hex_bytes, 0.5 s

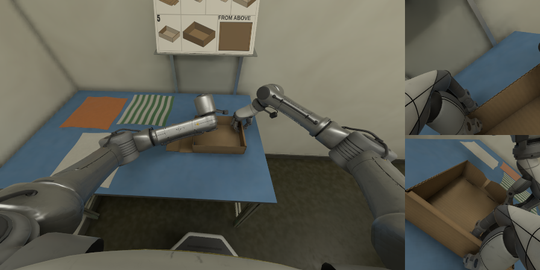R 200 584 527, 6 100 0, -100 6 3, 6, tips 17 41 132, 26 63 134, 5 63 133, -11 64 131. L 33 563 594, 1 99 11, -5 12 -99, 0, tips 17 -40 134, 24 -56 136, 6 -56 135, -11 -56 130. Base. Head 5 50. Camera 1414, 0 77 64, 100 0 0

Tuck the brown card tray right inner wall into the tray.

8057FA77A74D80B7FBCE37E677380A80287780480386F8098008767FF80A7EE7627FE7FC7E1E237E787580D80378F8028127767FC7FF78D806800800800800800
